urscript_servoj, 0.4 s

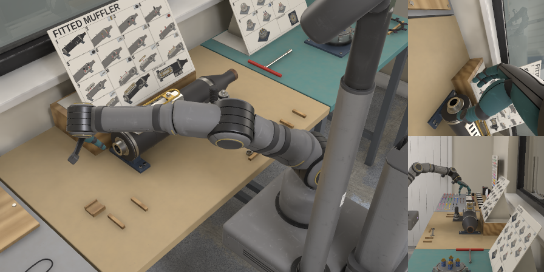R joints -66 47 -39 63 -17 64 37, 528 279 1006, 0 -48 -88, 100 0 0, 59, tips 13 3 105, 20 75 106, 5 75 105. Torso joints 524. Base. Camera -306 773 1828, 51 -55 -66, -74 -68 0
servoj([-1.1535, 0.8166, -0.6869, 1.0920, -0.3023, 1.1098, 0.6386])
rq_move(68)
set_thumb([0.013, 0.003, 0.105])
set_index([0.020, 0.075, 0.106])
set_middle([0.005, 0.075, 0.105])
set_torso([0.524])
set_base([0.000, 0.000, 0.0000])

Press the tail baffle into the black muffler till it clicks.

halt
